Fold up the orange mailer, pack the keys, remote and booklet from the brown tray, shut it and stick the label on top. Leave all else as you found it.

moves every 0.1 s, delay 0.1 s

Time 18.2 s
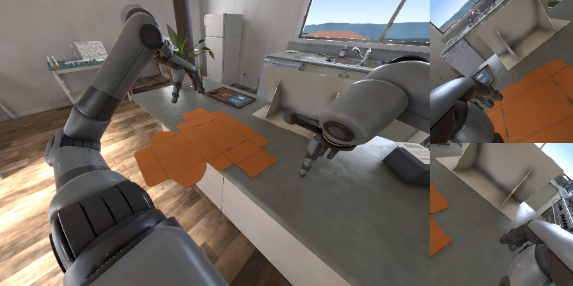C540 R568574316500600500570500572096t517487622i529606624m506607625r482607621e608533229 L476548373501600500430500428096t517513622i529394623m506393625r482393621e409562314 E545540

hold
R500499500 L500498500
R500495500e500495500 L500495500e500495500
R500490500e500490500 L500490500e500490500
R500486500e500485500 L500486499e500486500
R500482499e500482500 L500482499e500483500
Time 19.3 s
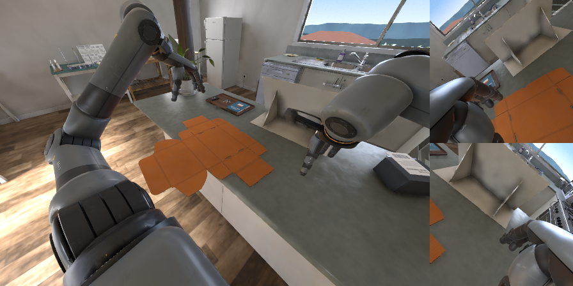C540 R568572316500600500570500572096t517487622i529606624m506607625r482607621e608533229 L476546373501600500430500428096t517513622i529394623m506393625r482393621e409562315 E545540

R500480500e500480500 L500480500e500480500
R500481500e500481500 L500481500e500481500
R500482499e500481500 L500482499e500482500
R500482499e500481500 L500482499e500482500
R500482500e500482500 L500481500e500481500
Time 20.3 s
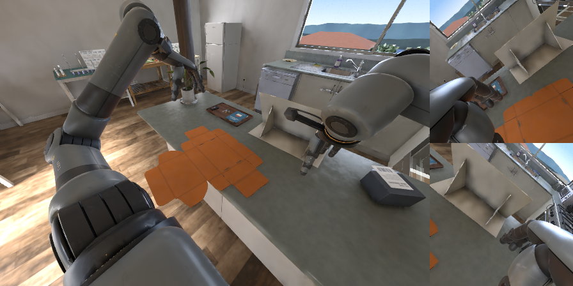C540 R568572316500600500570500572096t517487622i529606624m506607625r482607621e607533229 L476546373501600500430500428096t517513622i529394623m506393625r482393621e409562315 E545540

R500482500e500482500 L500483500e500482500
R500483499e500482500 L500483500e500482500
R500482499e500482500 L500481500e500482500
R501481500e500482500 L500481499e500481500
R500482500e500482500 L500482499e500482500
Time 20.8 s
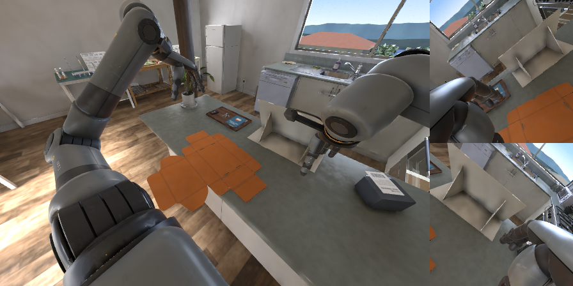C540 R568572316500600500570500572096t517487622i529606624m506607625r482607621e608533228 L476546373501600500430500428096t517513622i529394623m506393625r482393621e409562315 E545540

R500482500e500482500 L500482500e500483500
R500482500e500482500 L500482500e500482500
R500483500e500483500 L500483500e500483500
R500484499e500483500 L500484500e500484500
R500484499e500483500 L500484500e500483500
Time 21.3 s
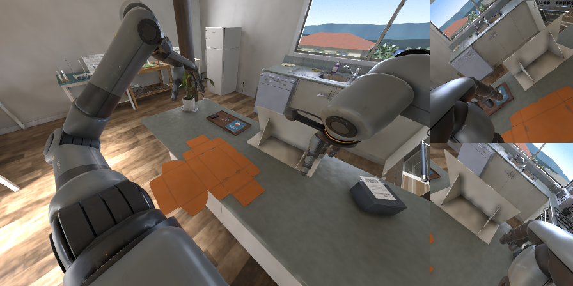C540 R568572316500600500570500572096t517487622i529606624m506607625r482607621e607533229 L476546373501600500430500428096t517513622i529394623m506393625r482393621e409562315 E545540

R500486500e501484500 L500486499e499485499
R500490500e501487500 L500490499e499488498
R500495500 L500495500
hold
hold
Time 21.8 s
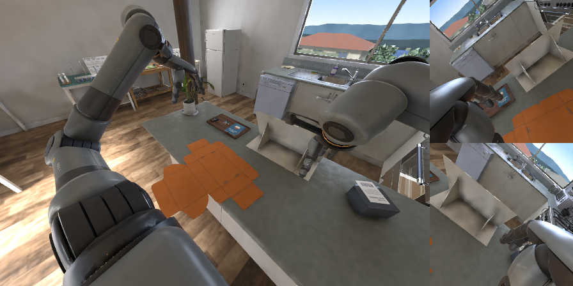C540 R568574316500600500570500572096t517487622i529606624m506607625r482607621e608533229 L475549373501600500430500428096t517513622i529394623m506393625r482393621e409562314 E545540

hold
hold
hold
E498510
E493531
E488554
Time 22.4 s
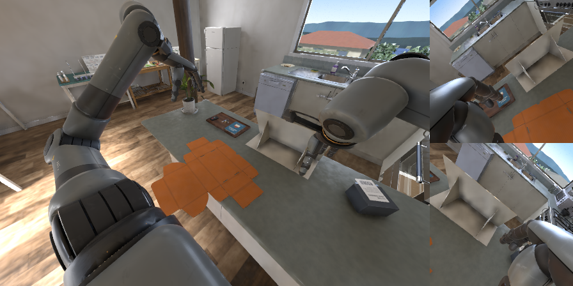C541 R568573316500600500570500572096t517487622i529606624m506607625r482607621e608532229 L475548373501600500431500428096t517513622i529394623m506393625r482393621e408562314 E544541

E486563
E489550
hold
hold
hold
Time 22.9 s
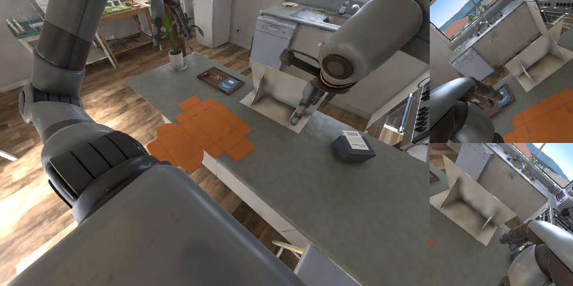C556 R562567324500600500565500576096t517487622i529606624m506607625r482607621e607526239 L466542375501600500435500424096t517513622i529394623m506393625r482393621e403556312 E541556

hold
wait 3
B500500502
B500500506
B500500513
B500500519
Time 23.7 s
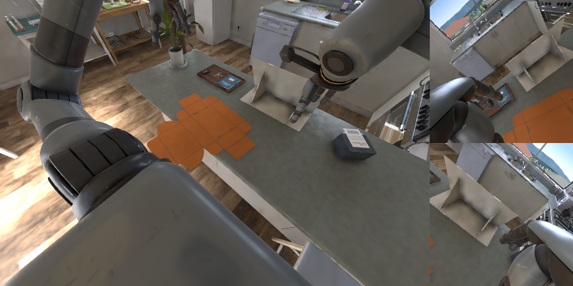C556 R562567324500600500565500576096t517487622i529606623m506607625r482607621e607526239 L466542375501600500435500424096t517513622i529394623m506393625r482393621e403556313 E541556

B500500525
B500500530
R499499500 B500500536
L499499499 B500500540
R499500500 B500500545
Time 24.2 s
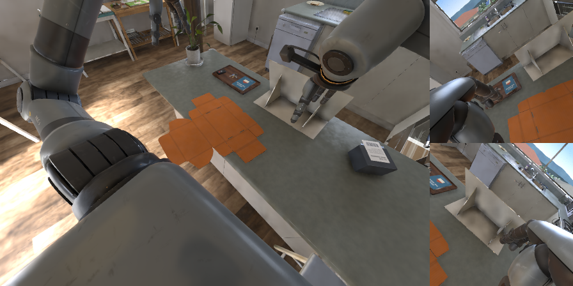C556 R562567324500600500565500576096t517487622i529606623m506607625r482607621e607526238 L466542375501600500435500424096t517513622i529394623m506393625r482393621e405556314 E541556

R499500500 B500500550
L499500500 B500500554
B500500559
B500500563
B500500567
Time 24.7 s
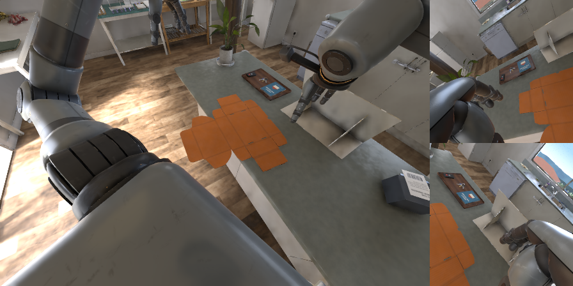C556 R562567324500600500565500576096t517487622i529606624m506607625r482607621e607526237 L466542375501600500435500424096t517513622i529394623m506393625r482393621e405556314 E541556

R499500500 L499500499 B500500571
B500500574
B500500577
B500500579
B500500581
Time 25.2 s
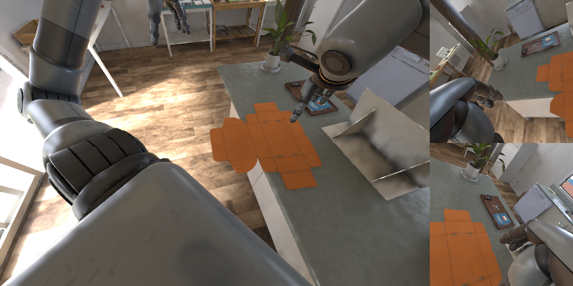C556 R562567324500600500565500576096t517487622i529606624m506607625r482607621e608526236 L466542375501600500435500424096t517513622i529394623m506393625r482393621e406556314 E541556

L500499499 B500500583
B500500584
B500500585
B500500586
B500500585
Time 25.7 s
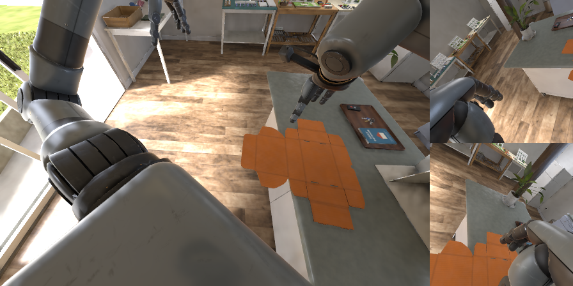C556 R562567324500600500565500576096t517487622i529606624m506607625r482607621e608526236 L466542375501600500435500424096t517513622i529394623m506393625r482393621e406556315 E541556

B500500585
R500499499 B500500586
B500500584
B500500582
B500500580
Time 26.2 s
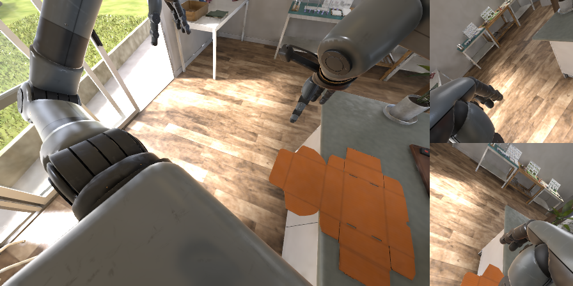C556 R562567324500600500565500576096t517487622i529606624m506607625r482607621e608526236 L466542375501600500435500424096t517513622i529394623m506393625r482393621e406556315 E541556

B500500578
B500500575
B500500572
B500500569
B500500565
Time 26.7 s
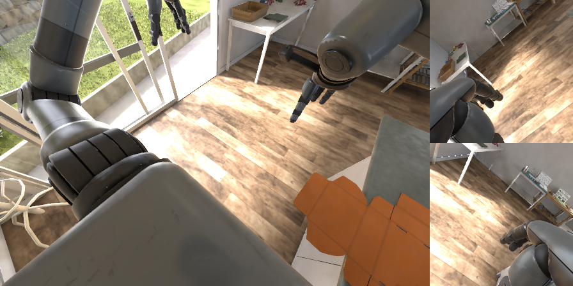C556 R562567324500600500565500576096t517487622i529606624m506607625r482607621e608526237 L466542375501600500435500424096t517513622i529394623m506393625r482393621e406556314 E541556

R501500499 B500500562
B500500557
B500500553
L501500500 B500500547
B500500542
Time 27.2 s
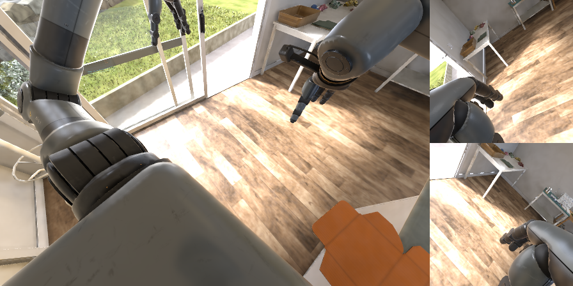C556 R562567324500600500565500576096t517487622i529606623m506607625r482607621e608526238 L466542375501600500435500424096t517513622i529394623m506393625r482393621e405556314 E541556

B500500538
R501500499 L501499499 B500500533
L501499499 B500500527
B500500521
B500500515
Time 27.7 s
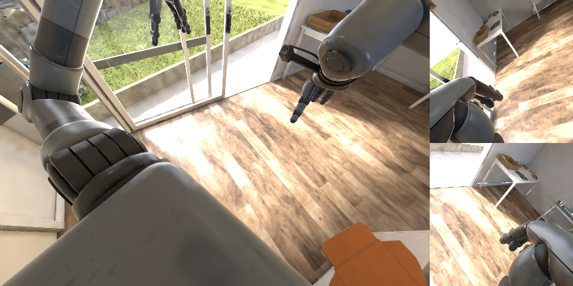C556 R562567324500600500565500576096t517487622i529606624m506607625r482607621e607526239 L466542375501600500435500424096t517513622i529394623m506393625r482393621e404556313 E541556

R502500499 L502500500 B500500509
hold
B504500501
B513500500
B523500499
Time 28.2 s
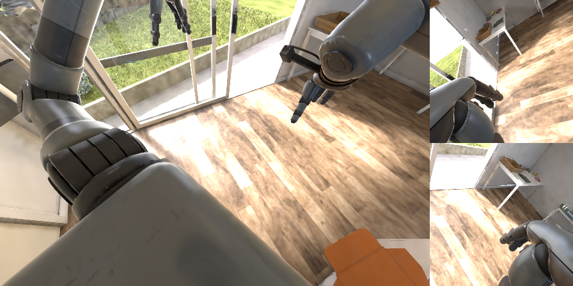C556 R562567324500600500565500576096t517487622i529606624m506607625r482607621e607526240 L466541375501600500435501424096t517513622i529394623m506393625r482393621e403556313 E541556

B533500498
B542500498
B549500499
B555500499
B560500499
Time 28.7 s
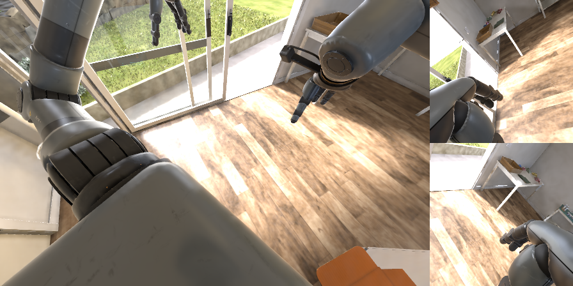C556 R562567324500600500565500576096t517487622i529606623m506607625r482607621e605526237 L466542375501600500435500424096t517513622i529394623m506393625r482393621e401556310 E541556

B563500499
B565500498
B565500498
B563500499
B561500499
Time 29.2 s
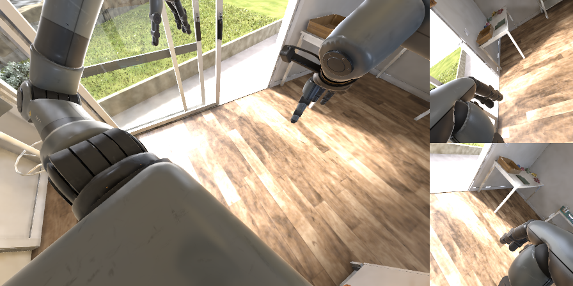C556 R562567324500600500565500576096t517487622i529606623m506607625r482607621e605526236 L466542375501600500435500424096t517513622i529394623m506393625r482393621e401555309 E541556

B556500499
B551500499
B544500499
B535500499
B526500500
